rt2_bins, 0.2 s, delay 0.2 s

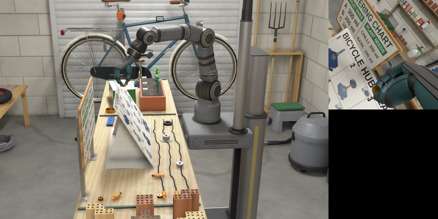R 464 228 297, 0 0 -100, 95 31 0, 6, tips 12 29 104, 20 50 106, 6 45 105. Base. Camera 414 1836 766, -7 -94 -34, -100 7 0

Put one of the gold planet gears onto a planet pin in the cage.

0 138 87 128 127 128 130 255 128 128 128 128 128 128 128 128 128 128 128 128
